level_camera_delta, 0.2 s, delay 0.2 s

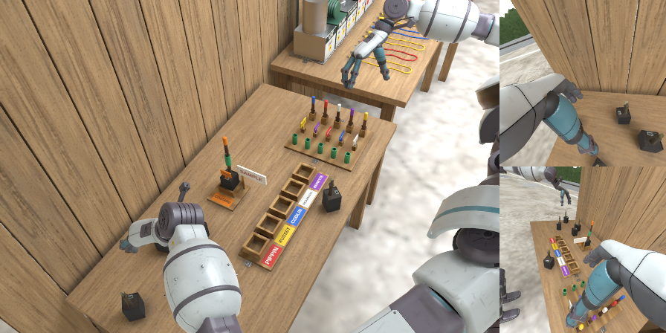R 355 913 1211, 9 94 -33, -97 0 -26, 119, tips 21 -14 152, 30 130 154, 6 130 155. L -328 971 612, 0 96 26, 100 0 3, 109, tips 22 7 153, 30 -122 154, 6 -122 154. Base. Camera 1242, -5 74 67, 100 7 0

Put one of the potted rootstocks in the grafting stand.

R500499500500500500500t500500500i500500500m500500500 L427544421506485502499t500499500m500500500 B500500500
